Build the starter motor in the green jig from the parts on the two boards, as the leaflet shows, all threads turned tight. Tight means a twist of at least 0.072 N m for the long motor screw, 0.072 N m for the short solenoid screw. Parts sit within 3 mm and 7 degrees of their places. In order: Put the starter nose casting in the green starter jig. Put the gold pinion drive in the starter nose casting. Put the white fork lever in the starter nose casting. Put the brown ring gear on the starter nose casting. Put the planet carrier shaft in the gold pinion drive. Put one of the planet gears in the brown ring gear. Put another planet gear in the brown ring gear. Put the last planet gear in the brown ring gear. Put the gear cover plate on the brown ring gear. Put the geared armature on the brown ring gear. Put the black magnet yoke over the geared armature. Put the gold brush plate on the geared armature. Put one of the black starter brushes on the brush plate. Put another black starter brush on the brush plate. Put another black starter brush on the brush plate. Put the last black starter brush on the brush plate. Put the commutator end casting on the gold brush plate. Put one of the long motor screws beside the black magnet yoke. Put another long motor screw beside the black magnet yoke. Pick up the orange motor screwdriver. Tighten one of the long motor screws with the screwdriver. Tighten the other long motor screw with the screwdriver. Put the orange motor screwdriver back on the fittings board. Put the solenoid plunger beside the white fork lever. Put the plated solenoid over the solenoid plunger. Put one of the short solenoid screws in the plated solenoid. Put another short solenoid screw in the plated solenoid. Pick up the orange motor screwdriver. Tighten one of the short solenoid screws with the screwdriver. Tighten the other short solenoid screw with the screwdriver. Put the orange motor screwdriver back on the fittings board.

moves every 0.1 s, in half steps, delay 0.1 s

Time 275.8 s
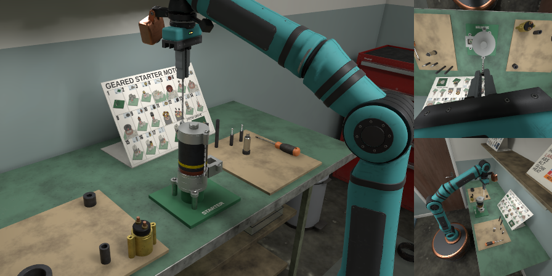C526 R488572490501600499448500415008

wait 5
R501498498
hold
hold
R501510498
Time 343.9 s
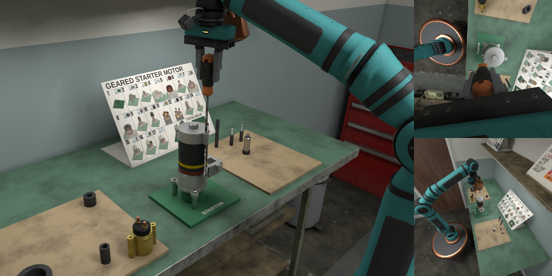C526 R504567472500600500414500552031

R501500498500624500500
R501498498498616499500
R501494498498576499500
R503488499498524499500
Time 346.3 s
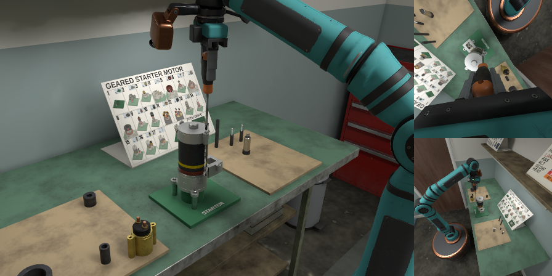C526 R504566472500600500543500409031

R501496498500378500500
R501496498498378499500
R501498498498376499500
R503498499500384500500
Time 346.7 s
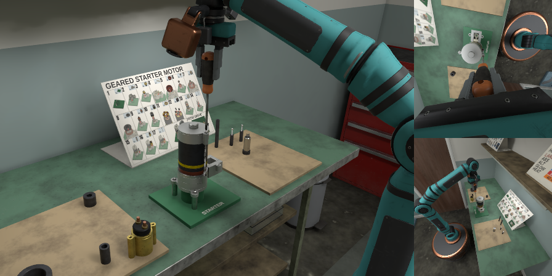C526 R504566472500600500595500468031

R503500499500422500500
R503500499500464500500
R501504498
R501506498
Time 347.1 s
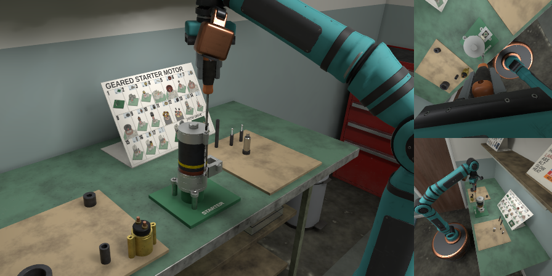C526 R504566472500600500598500522031

R504506497
hold
R503500499
hold
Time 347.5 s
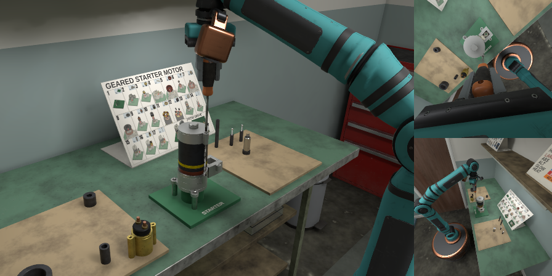C526 R504567472500600500598500522031

hold
R503500499501544498500
R503500499501590498500
R503500499501618498500
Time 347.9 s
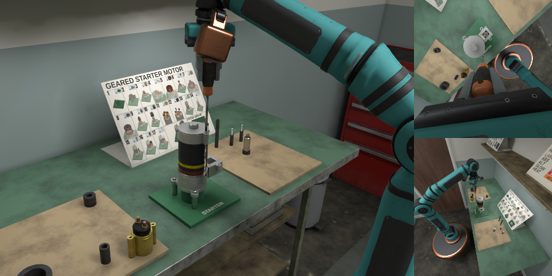C526 R504567472500600499599500515031

R503500499501624498500
R504500497500624500500
R504500497501626498500
R504500497501626498500
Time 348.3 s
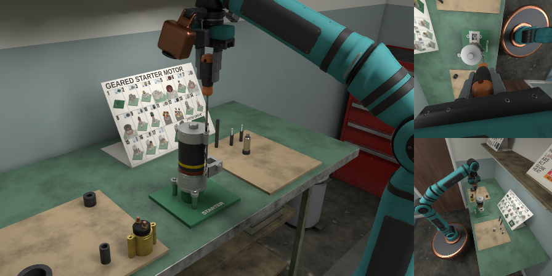C526 R504567472500600499581499441031

R503500499501626498500
R504500497501624498500
R504500497501624498500
R504500497501624498500
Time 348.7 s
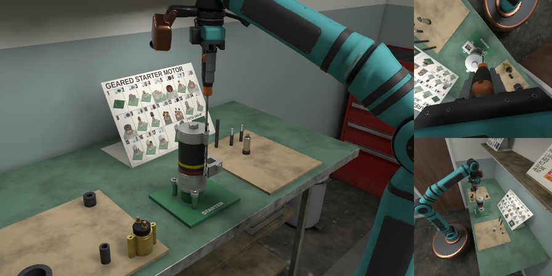C526 R504567472500600499512500401031

R504500497501626498500
R503500499501626498500
R503500499501624498500
R503500499501624498500
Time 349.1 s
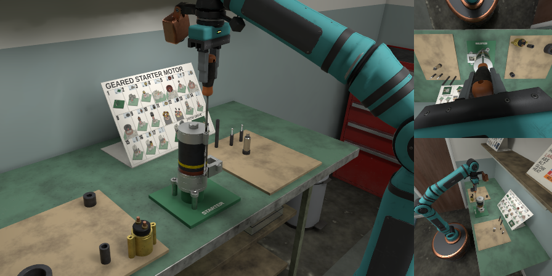C526 R504567472500600500436500423031

R502500497501624498500
R502500497501624498500
R502500497498624499500
R503500499498624499500
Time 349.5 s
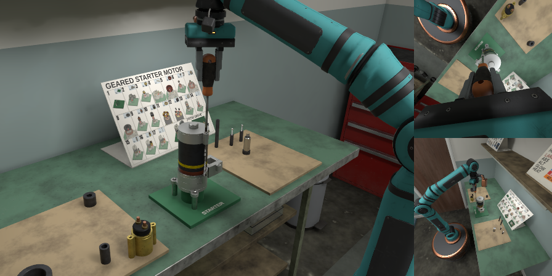C526 R504567472500600500400500493031

R503500499498624499500
R501500498498624499500
R501500498499624497500
R501500498498624499500
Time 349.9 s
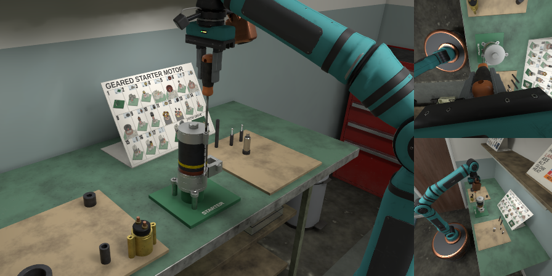C526 R504567472500600500426500568031

R501498498500616500500
R504494497500576500500
R501488498500524500500
R503488499500458500500
